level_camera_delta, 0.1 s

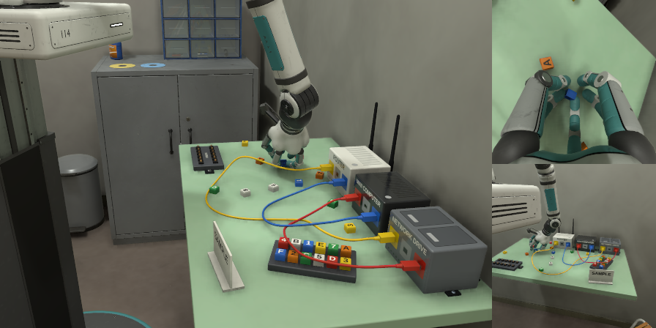R 108 447 1117, -6 80 60, 97 19 -15, 29, tips 0 -22 146, 22 -7 147, 14 19 147, -12 19 147, -21 -8 146. Base. Camera 472, 0 39 92, 100 -1 0

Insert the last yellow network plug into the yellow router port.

R499503501492500499500t500498500i502499500m501501499r491485495l502516495 B500500500
